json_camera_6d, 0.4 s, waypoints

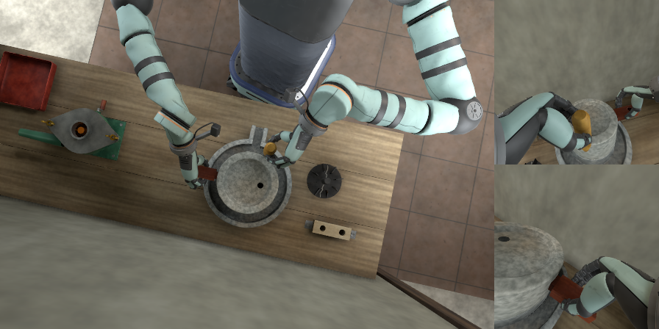R -112 22 941, 31 15 94, -22 97 -8, 27, tips 12 18 105, 17 58 106, 4 58 105. L 56 -34 845, -60 3 80, 5 -100 7, 22, tips 12 -20 105, 18 -55 105, 3 -55 106. Base. Camera 1076, 1 -6 -100
{"right": {"position": [-0.112, 0.022, 0.941], "rotation": [0.927, 0.179, -0.331, -0.217, 0.973, -0.081], "gripper": 0.027, "thumb": [0.012, 0.018, 0.105], "index": [0.017, 0.058, 0.106], "middle": [0.004, 0.058, 0.105]}, "left": {"position": [0.056, -0.034, 0.845], "rotation": [-0.800, -0.077, -0.596, 0.046, -0.997, 0.067], "gripper": 0.022, "thumb": [0.012, -0.020, 0.105], "index": [0.018, -0.055, 0.105], "middle": [0.003, -0.055, 0.106]}, "base": [0.000, 0.000, 0.000]}

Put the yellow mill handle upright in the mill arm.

{"right": {"position": [-0.104, 0.024, 0.941], "rotation": [0.927, 0.177, -0.331, -0.215, 0.973, -0.082], "gripper": 0.013, "thumb": [0.014, 0.032, 0.102], "index": [0.017, 0.048, 0.103], "middle": [0.003, 0.054, 0.104]}, "left": {"position": [0.056, -0.035, 0.845], "rotation": [-0.800, -0.077, -0.596, 0.046, -0.997, 0.066], "gripper": 0.007, "thumb": [0.013, -0.034, 0.101], "index": [0.017, -0.046, 0.103], "middle": [0.003, -0.049, 0.103]}, "base": [0.000, -0.001, 0.000]}
